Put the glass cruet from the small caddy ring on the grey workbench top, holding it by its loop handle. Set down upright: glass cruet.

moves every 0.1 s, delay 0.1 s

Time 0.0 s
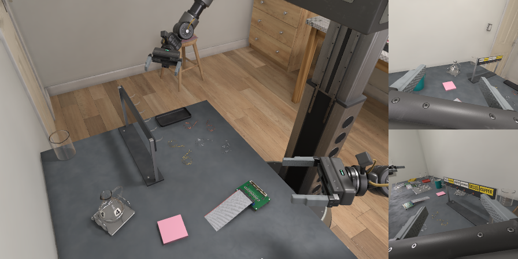C542 R466647501487508401401489512110e520590588 L555633356401507508509510599110e672586350

hold
B502500496
B506500484
B512500468
R498501501 L497500500 B519499453
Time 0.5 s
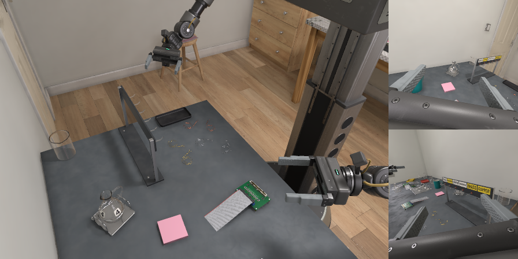C542 R466647505484508402402488515110e521590589 L550633357401507511512511599110e669586348

R498502502 B524499442
L496501501 B527498434
B528498431
L500499501 B528498430
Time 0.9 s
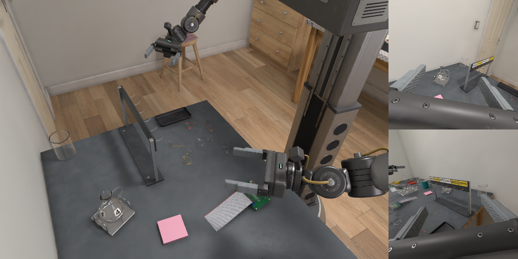C542 R462648529466508406406489533110e531590601 L517634368404507529529510595110e637586338

R501499501 B526498435
B524499441
B520499452
R500499499 B515499465
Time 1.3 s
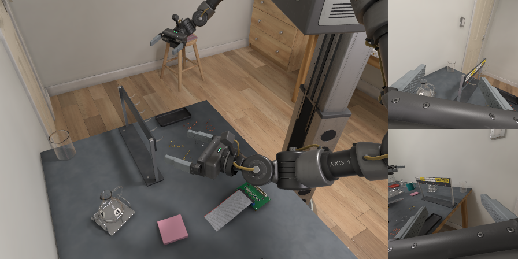C542 R463648551451508413413489548110e545590612 L489633383411507545545511589110e596587333

L502500499 B508500479
R501499498 L503499499
L504499498
R501499498
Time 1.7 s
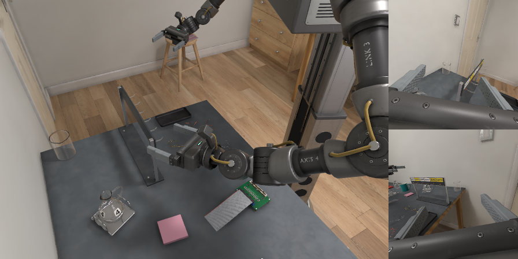C542 R464648560445508417417489554110e550590615 L479634391414507551551510585110e582587334

hold
hold
hold
hold
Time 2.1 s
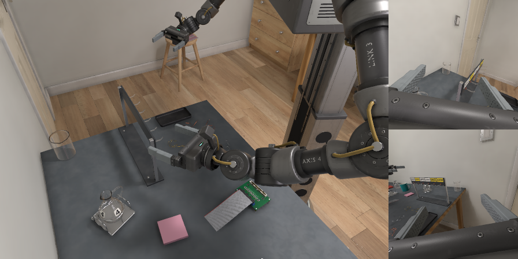C542 R464648560445508417417489554110e550590615 L479634390414507551551510585110e582586334

hold
R501499500
L500500500
hold
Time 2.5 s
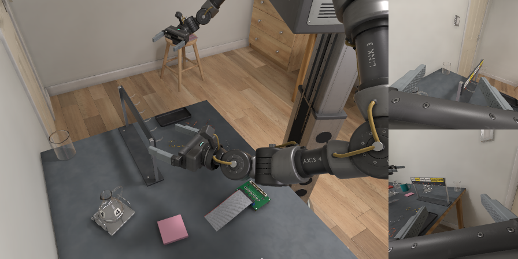C542 R464647560445508417417489554110e550590615 L479633390414507551551511585110e582586334

L494500499501498498496
L482499495502492494500
L471499492503488490497
L466501491504485487500
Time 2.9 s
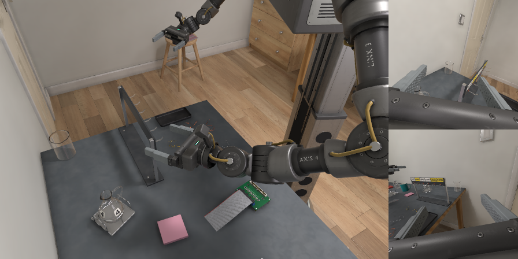C542 R464647560445508417417489554110e550590615 L475633389411510545546506589103e581587334

L466502490504484486496
L468504491504484486500
L472505491503485486496
L474507490503485487500
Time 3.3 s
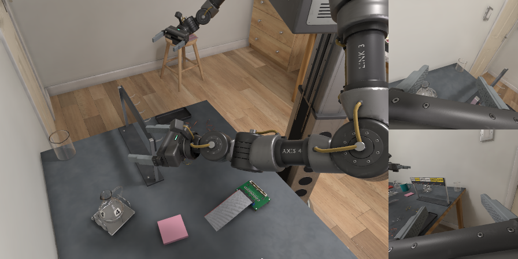C542 R464647560445508417417489554110e550590615 L463634386407523529529496596099e576590336

L477508491503484487496
L479511492504484486500
L481512493504484486496
L483513492504484486500
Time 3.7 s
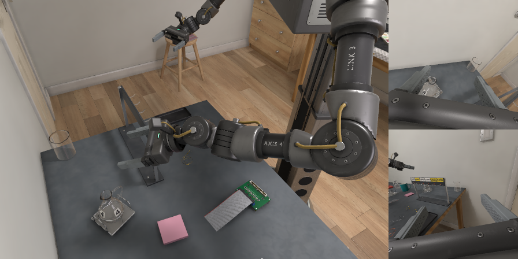C542 R464647560445508417417489554110e550590615 L453638382409541509504487599087e569593340

L486515494504484486496
L488515495504484486500
L490517496504485486496
L492517497504485487500
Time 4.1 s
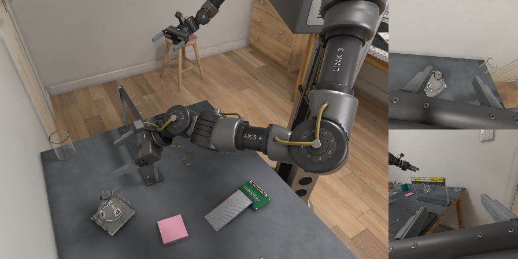C542 R464647560445508417417489554110e550590615 L447644380418557493480483596079e560597345

L494518499503484487496
L496519501503484486500
L498519502504484486496
L500519503504484486500
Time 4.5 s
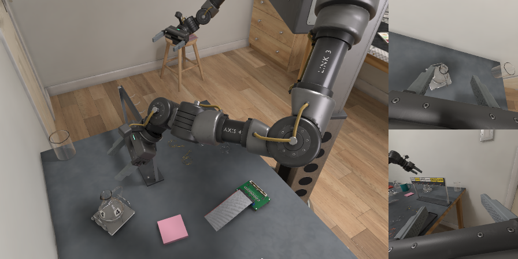C542 R464647560445508417417489554110e550590615 L445651379433571480457484589071e551602354

L501520505504484486497
L502520507504485486500
L503521509504484486496
L505521511504484487500
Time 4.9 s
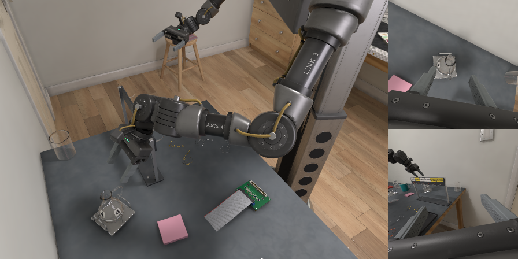C542 R464647560445508417417489554110e550590615 L445659381452584473436489576064e543608368

L506520513504485487496
L506519513503485487500
L506516512503488489500
L503508507501493494500
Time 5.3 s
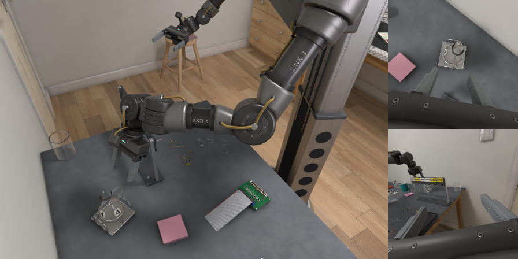C542 R464647560445508417417489554110e550590615 L447667386474592470421498561060e536611382

hold
hold
hold
L500500500
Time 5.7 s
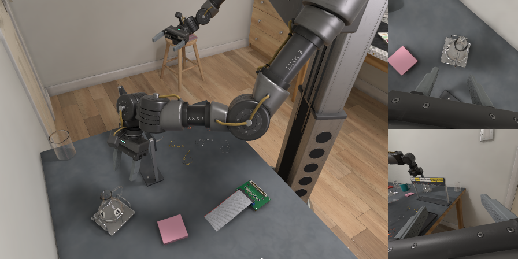C542 R464647560445508417417489554110e550590615 L448669387478593469419500558060e533611386

L499502500500500500489
L497511498
L494521496501500500479
L493528494
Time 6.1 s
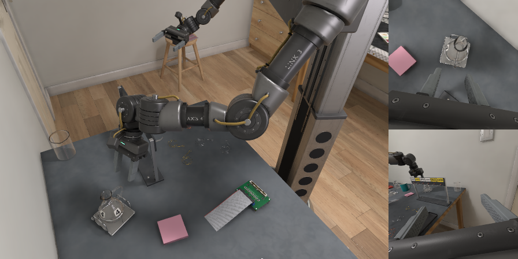C542 R464647560445508417417489554110e550590615 L447671387478593469418500558042e532610385

L493529493501500500491
L494525493
R500500500 L495522494500500500494
L496519494
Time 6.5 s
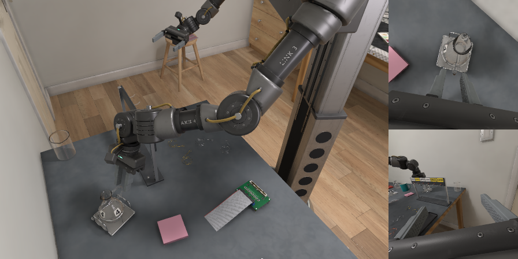C542 R464647560445508417417489554110e550590615 L444682384479593470418500558024e528607386

L497516495
L498510496
hold
hold
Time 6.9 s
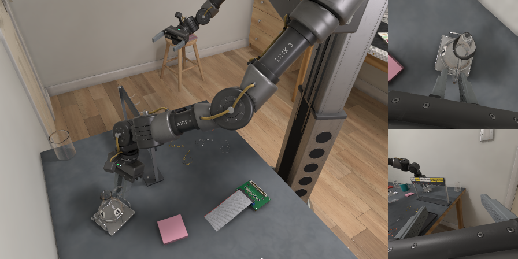C542 R464647560445508417417489554110e550590615 L443688382479593470418500558024e524605387

L500499500500500501476
hold
L500500500500500500500
hold
